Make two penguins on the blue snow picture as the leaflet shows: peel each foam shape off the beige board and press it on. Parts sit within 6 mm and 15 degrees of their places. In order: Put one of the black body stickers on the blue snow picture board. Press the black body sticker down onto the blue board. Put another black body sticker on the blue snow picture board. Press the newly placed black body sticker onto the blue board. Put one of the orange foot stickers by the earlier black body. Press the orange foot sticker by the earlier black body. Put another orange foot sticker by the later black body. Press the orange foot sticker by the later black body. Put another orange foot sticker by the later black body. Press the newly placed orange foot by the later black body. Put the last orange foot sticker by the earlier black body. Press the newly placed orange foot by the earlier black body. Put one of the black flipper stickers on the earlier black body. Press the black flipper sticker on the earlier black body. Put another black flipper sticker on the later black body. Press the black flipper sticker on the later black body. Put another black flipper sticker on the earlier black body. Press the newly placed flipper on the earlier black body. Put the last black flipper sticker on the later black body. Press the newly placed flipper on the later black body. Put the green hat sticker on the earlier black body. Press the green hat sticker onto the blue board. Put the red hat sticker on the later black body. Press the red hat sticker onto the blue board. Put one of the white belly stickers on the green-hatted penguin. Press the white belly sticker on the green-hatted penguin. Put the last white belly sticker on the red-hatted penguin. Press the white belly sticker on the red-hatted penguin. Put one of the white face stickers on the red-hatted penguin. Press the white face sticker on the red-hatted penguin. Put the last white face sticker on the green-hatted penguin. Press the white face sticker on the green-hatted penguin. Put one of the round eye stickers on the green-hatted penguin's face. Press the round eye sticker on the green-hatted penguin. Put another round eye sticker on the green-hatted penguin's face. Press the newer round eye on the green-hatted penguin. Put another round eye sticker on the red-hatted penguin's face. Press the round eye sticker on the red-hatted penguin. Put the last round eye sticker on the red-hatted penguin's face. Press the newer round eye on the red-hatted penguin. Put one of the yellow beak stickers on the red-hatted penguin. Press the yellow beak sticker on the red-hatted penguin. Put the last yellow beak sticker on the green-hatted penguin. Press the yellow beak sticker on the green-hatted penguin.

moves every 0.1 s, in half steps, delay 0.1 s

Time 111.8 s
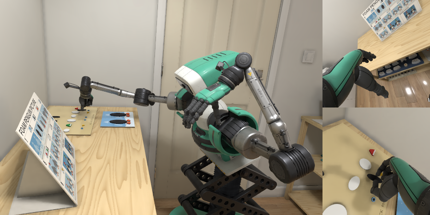C517 R389631637491600499483500599004t517533606i518560608m507543571r490540563l479539557e479603631 L537573454500600500595500531096t515512623i521394624m504394625r487393622l472396602e601590427

Rm500500501l500500501
R514496505500498500500
R534490514500494500500t499500500r500500501
R560486526500490500500
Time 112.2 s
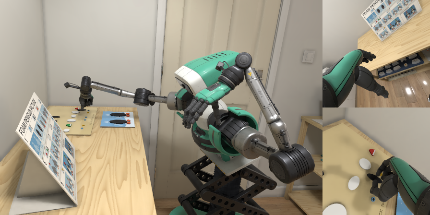C517 R390631637491600499483500598004t518533606i518560608m507543572r490540564l479539558e479604633 L537573454500600500595500531096t515512623i521394624m504394625r487393622l472396602e601590427

R583486535500488500500m500500501
R596488536498486499500
R599490539498484499500t500501499
R599492539499484497500
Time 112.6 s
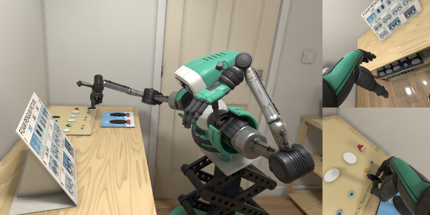C517 R408629644490600498473499596004t517532607i518560608m507543573r490540565l479539559e497606656 L537573454500600500595500531096t515512623i521394624m504394625r487393622l472396602e601590427

R599494539499484497500
R599498539499484497500m500500499r500500499
R599504539499484497500t500502499l500500499
R587510532497488498500e609432535
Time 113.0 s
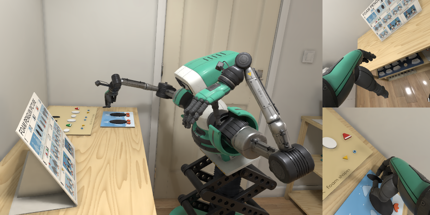C517 R426628651491600498463499593004t517533606i518560608m507543573r490540565l479539559e514597668 L537573454500600500595500531096t515512623i521394624m504394625r487393622l472396602e601590427

R565518525497490498500m500500499r500500499
R539518514
hold
hold
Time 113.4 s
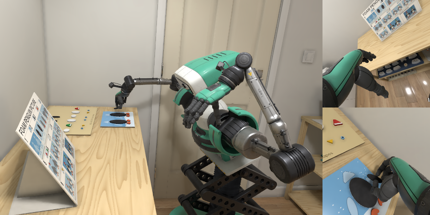C517 R440631656492600496456500590004t517533606i518560608m507543571r490540564l478539558e533586673 L538573454500600500595500531096t515512623i521394624m504394625r487393622l472396602e601590427

hold
R502500501498500499500
R501506503491500496500
R499512504484500492500
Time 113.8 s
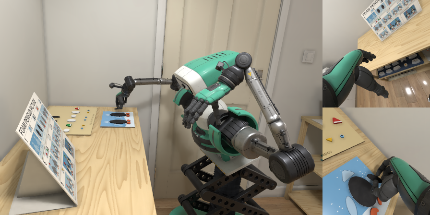C517 R440632656492600496456500590004t517533606i518560608m507543571r490540563l478539558e533586673 L537573454500600500595500531096t515512623i521394624m504394625r487393622l472396602e601590427

R498514506481500489500
R500516507482500490500
R499518504489500495500
R502518501
